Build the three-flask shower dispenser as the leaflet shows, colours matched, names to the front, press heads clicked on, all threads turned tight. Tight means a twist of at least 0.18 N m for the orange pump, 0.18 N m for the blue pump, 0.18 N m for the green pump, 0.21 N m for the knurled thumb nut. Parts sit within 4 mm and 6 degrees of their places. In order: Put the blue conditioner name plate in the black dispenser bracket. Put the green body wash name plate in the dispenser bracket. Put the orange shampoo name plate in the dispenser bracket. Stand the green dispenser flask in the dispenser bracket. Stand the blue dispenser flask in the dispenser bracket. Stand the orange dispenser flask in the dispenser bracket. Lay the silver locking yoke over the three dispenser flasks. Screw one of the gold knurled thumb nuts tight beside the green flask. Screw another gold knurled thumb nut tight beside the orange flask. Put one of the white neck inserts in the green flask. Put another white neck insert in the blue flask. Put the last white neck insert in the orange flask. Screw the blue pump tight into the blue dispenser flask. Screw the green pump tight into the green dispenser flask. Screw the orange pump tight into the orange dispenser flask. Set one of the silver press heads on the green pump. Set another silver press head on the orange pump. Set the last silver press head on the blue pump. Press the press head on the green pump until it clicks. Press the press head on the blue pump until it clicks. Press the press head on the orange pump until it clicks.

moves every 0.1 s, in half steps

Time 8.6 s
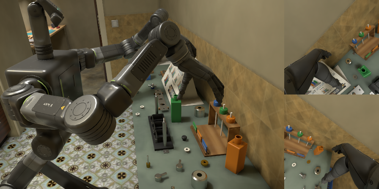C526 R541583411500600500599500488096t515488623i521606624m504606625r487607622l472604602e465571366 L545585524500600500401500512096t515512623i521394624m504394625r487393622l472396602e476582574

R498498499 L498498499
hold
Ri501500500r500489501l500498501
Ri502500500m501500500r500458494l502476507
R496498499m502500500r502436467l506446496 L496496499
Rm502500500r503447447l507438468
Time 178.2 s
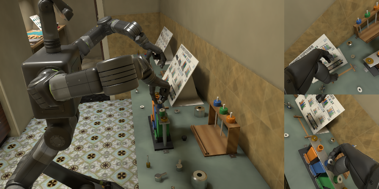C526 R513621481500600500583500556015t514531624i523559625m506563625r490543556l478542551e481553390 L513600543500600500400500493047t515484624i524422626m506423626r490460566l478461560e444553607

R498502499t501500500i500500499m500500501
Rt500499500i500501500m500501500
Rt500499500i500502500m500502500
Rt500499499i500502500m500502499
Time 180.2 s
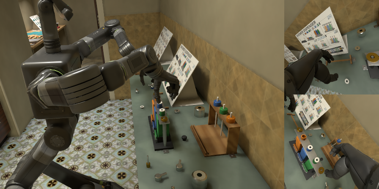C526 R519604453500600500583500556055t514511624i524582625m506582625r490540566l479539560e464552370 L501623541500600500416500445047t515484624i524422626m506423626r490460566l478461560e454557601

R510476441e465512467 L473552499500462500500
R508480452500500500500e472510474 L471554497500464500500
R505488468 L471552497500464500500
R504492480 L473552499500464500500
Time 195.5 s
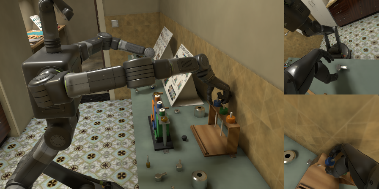C526 R578625478500600500600500509034t515522624i524571625m506571625r490540566l479539559e494565424 L484649593500600500577500564046t515483624i524423626m506423625r490460566l479461560e435577616

R497498497t500502500i500498500m500498500
Rt500505499i499500499m500500499r500500499l500500499
Rt501512497i499497499m500497498r500500497l500500497
Rt502516495i499493498m500493497
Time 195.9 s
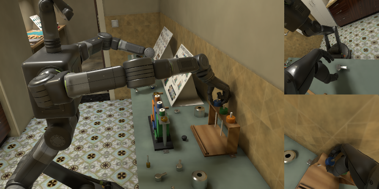C526 R578625478500600500600500509028t515526624i524569625m506569625r490540565l479539558e494565424 L484649593500600500577500564046t515483624i524423626m506423625r490460566l479461560e435577616

Rr500500497
Rt501515496i499490498m499491497r500500497l501501498
Ri499491498l501501498
Rt500509498i499494498m499493498r500500497l501501498
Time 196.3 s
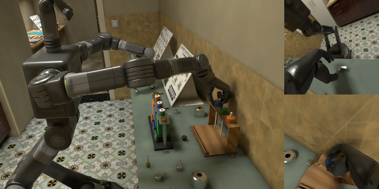C526 R578625478500600500600500509026t515527624i524567625m506568625r490540561l479540555e494565424 L484649593500600500577500563046t515483624i524423626m506423625r490460566l479461560e435577616

Rt501510498i499495499m500494499r500500497l500500498
Rl500500498
R498488499r500501497l500500498
R498470499
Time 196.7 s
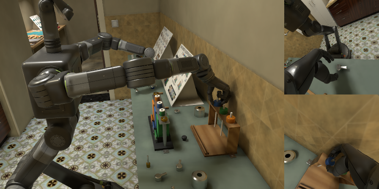C526 R578625478500600500600500509026t515526624i523567625m506568625r490540558l479540553e494565424 L484649593500600500577500563046t515483624i524423626m506423625r490460566l479461560e435577616

R497448497l500501498
R497430497
R497414497r500501499
R498400499
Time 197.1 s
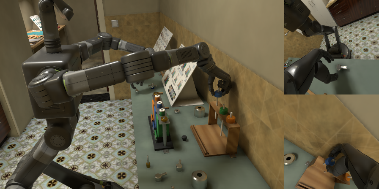C526 R578611478500600500600500509026t515526624i523567625m506568625r490541557l478541551e493559424 L484649593500600500577500563046t515483624i524423626m506423625r490460566l479461560e435577616

R491396498
R480398499r499502499
R456418497
R422446498e474442450
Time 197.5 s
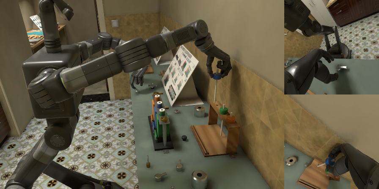C526 R574590478500600500600500509026t515526624i523567625m506568625r490543556l478542551e490549423 L484649593500600500577500564046t515483624i524423626m506423625r490460566l479461560e435577616

R400470499t501512497m500494498
R395480499t501514496i499494498
R393486501t501516496i499493498m500493497
R393488501t501516496i499492498m500492497
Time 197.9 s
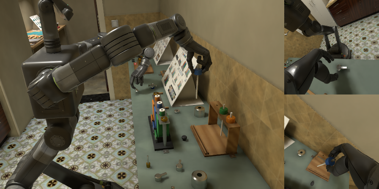C526 R552585479501600500600499509026t515527624i523567625m506568625r490543556l478542551e483538410 L484649593500600500577500564046t515483624i524423626m506423625r490460566l479461560e435577616

R392488502
R393486501
R395486502e468466476
R399490500502502501500
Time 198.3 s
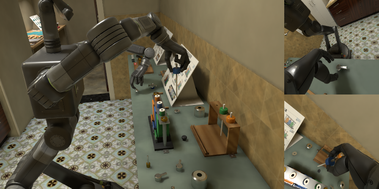C526 R532583479501600500600499509026t515526624i523567625m507568625r490543556l478542551e476531403 L484649593500600500577500564046t515483624i524423626m506423625r490460566l479461560e435577616

R412496500
R430506500
R453514501
R473516499t500511498i500495499m499494498
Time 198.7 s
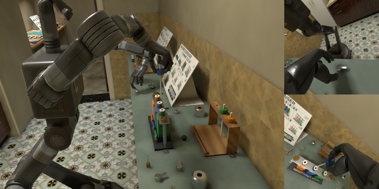C526 R514584480501600500600499508026t515526624i523567625m507568625r490543556l478542551e472528400 L484649593500600500577500563046t515483624i524423626m506423625r490460566l479461560e435577616

R488512498
hold
Rt501511497i499496499
hold
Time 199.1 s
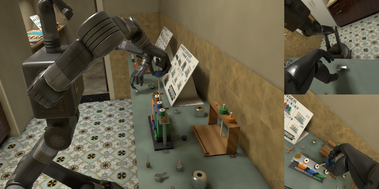C526 R513586480500600500600500508026t514526624i524567625m506568625r490543556l478542551e472529400 L484649593500600500577500563046t515483624i524423626m506423625r490460566l479461560e435577616

hold
hold
hold
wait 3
R497500497
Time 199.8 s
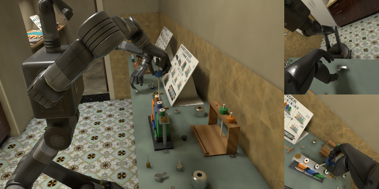C526 R513586480500600500600500508026t515526624i524567625m506568625r490543556l478542551e472529400 L484649593500600500577500563046t515483624i524423626m506423625r490460566l479461560e435577616

R497506497500500497500
R497510497
R497510497
R498510499
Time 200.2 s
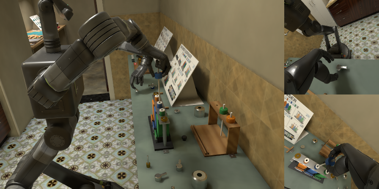C526 R513588480501600500600499508026t515526624i524567625m506568625r490543556l478542551e473529400 L484649593500600500577500563046t515483624i524423626m506423625r490460566l479461560e435577616

R498510499
R497510497
R497508497
R498508499
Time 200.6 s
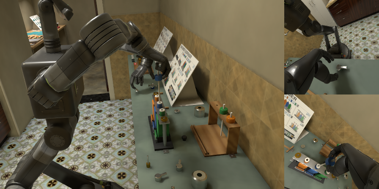C526 R513590480501600500600499508026t515526624i524567625m506568625r490543556l478542551e474530400 L484649593500600500577500563046t515483624i524423626m506423625r490460566l479461560e435577616

R498510499
R497510497
R497510497
R498510496
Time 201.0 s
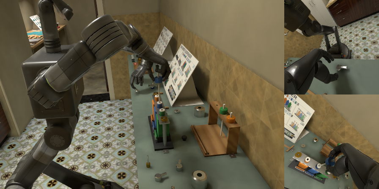C526 R513593480501600500600499508026t515526624i524567625m506568625r490543556l478542551e474531400 L484649593500600500577500563046t515483624i524423626m506423625r490460566l479461560e435577616

R500510497e500498503
R500508497
R497506497
hold
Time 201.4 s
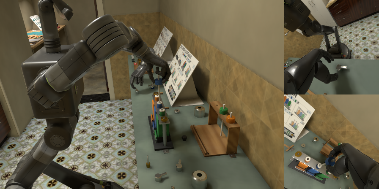C526 R513595480501600500600499508026t515526624i524567625m506568625r490543556l478542551e475531401 L484649593500600500577500563046t515483624i524423626m506423625r490460566l479461560e435577616

hold
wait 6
R498506499
R500514500
R498528499
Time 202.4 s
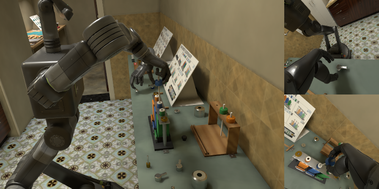C526 R513597481501600500600499508026t515526624i524567625m506568625r490543556l478542551e475532401 L484649593500600500577500563046t515483624i524423626m506423625r490460566l479461560e435577616

R500542497
R498558496
R498568496
R497564497
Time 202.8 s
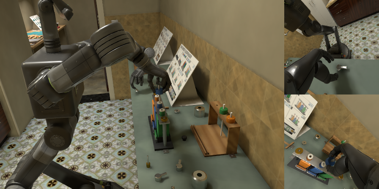C526 R513609480501600500600499508026t515526624i524567625m506568625r490543556l478542551e479537402 L484649593500600500577500563046t515483624i524423626m506423625r490460566l479461560e435577616

R498552499
R498534499e510510510
R497522497
R497512497
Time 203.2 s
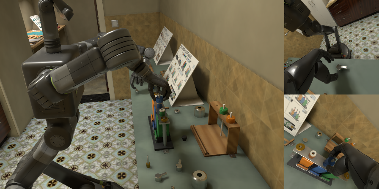C526 R513617480501600500600499508026t515526624i524567625m506568625r490543556l478542551e482540404 L484649593500600500577500563046t515483624i524423626m506423625r490460566l479461560e435577616

R497508497
hold
hold
R500498497
hold
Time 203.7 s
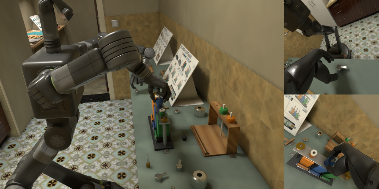C526 R513619480501600500600499508026t515526624i524567625m506568625r490543556l478542551e482541404 L484649593500600500577500563046t515483624i524423626m506423625r490460566l479461560e435577616

hold
R498502499
R497504497
R498504496
R499502494
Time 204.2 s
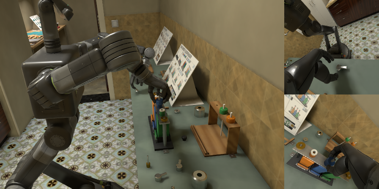C526 R513620480501600500600499508026t515526624i524567625m506568625r490543556l478542551e483542404 L484649593500600500577500563046t515483624i524423626m506423625r490460566l479461560e435577616

R500500497
R499500502
R497500500500506500500
R496500499500514500500
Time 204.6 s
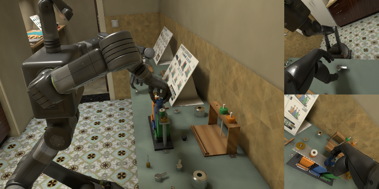C526 R513620480501600500600499506026t514526624i524567625m506568625r490543556l478542551e483542405 L484649593500600500577500563046t515483624i524423626m506423625r490460566l479461560e435577616

R497500497500524500500t502513497i499494499
R500500497500534500500t502515496i499493498m500493497
R500500497500538500500t503516496i499492498m500492497
R498500499500534500500
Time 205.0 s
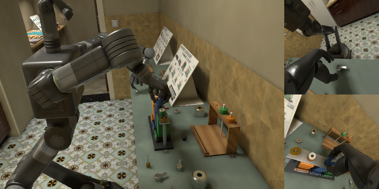C526 R513620480501600500599499484026t514526624i523566625m506568625r490543556l478542551e484541411 L484649593500600500577500563046t515483624i524423626m506423625r490460566l479461560e435577616

R497496497501522498500i499493498
R497492497
Rt502514497i499494499m500493498
R500492497t502512497i499495499m500494498
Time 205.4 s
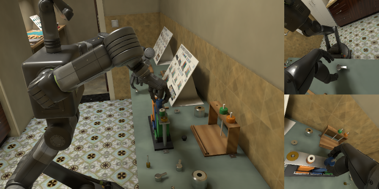C526 R513620480501600500597499474026t515526624i523567625m506568625r490543556l478542551e485541414 L484649593500600500577500563046t515483624i524423626m506423625r490460566l479461560e435577616

Rt502514497i499494499m500493498
R498494499500500500500t502515496i499493498m500492497
R497498497t502516496i499492498
Rt502517495i499491497m500490496
Rm500490497
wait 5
Rt502517496i499492498
R498496499t501508498i500496499m500496498
R498494499t500499500i500501500m500500501
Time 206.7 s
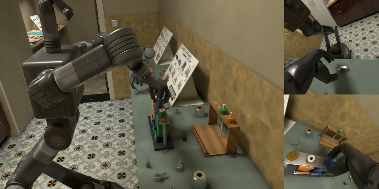C526 R513620480501600500597499474026t515526624i524567625m507568625r490543556l478542551e485541414 L484649593500600500577500564046t515483624i524423626m506423625r490460566l479461560e435577616

R500492497m500501500
R501494498500500503500t500499500i500502500m500502500
R507498495502500510500t500498500i500502500m500502499
R515500491505500519500t500497500i500503500m500503500
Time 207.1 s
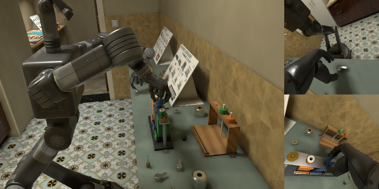C526 R513620480500600500597500474030t515524624i524569625m507570626r490543556l478542551e485541413 L484649593500600500577500563046t515483624i524423626m506423625r490460566l479461560e435577616

R522500489507500526500t500492500i500507500m500507500r500499502l501498502
R523500491507500526500t500493500i500507500r500498506l501498505
R521500499505500517500t500496499r500499505l500499504
R518500510r500499503l500499503
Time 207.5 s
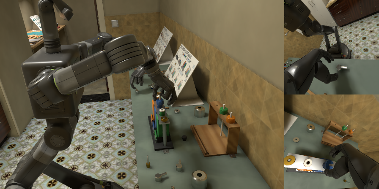C526 R517620479482598505595519475049t515512625i524576625m507576626r490541559l479540554e486545409 L484649593500600500577500563046t515483624i524423626m506423625r490460566l479461560e435577616

R520500511t500505499r500498504l500500502
R522500505t501508500
R525502495t501511500l501500502
R525504485t500514500r500500502
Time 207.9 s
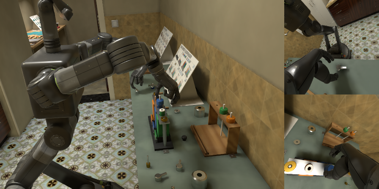C526 R521621482481598505595520475056t518506624i524577625m507577626r490539564l478539557e487547411 L484649593500600500577500564046t515483624i524423626m506423625r490460566l479461560e435577616

R520504472t497516499l500500502
R511504465t494516499l500500502
R496504461t490512499r500501501
R483504463t487506499
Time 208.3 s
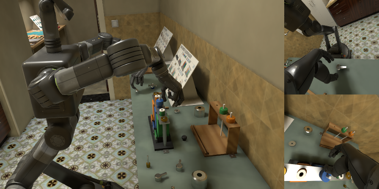C526 R525621477481598505595520474036t520526623i524577625m507577626r490540565l478539559e486547406 L485649593500600500577500563046t515483624i524423626m506423625r490460566l479461560e435577616

R472498474t490499500
R466492491t497494501
R469492506t502492501
R478494518t504492501
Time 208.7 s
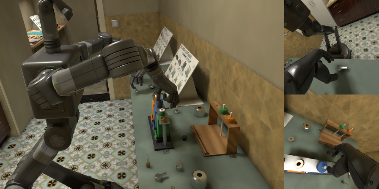C526 R519621473481598505595519475039t511523624i524577625m507577626r490540566l478539559e485546403 L484649593500600500577500563046t515483624i524423626m506423625r490460566l479461560e435577616

R487496525
R496496527t506495501e504490529
R507498526t508498501e507498529
R514498524t509501500e507500526
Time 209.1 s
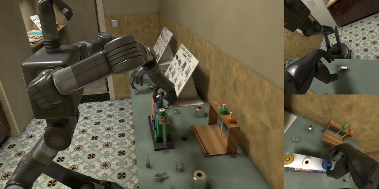C526 R517621479481598505595520475051t510511624i524577625m507577626r490540566l478539559e486545409 L484649593500600500577500563046t515483624i524423626m506423625r490460566l479461560e435577616

R521500515t509506500e506504518
R527502504t507509500
R526504490t503509500
R524504481t500510499
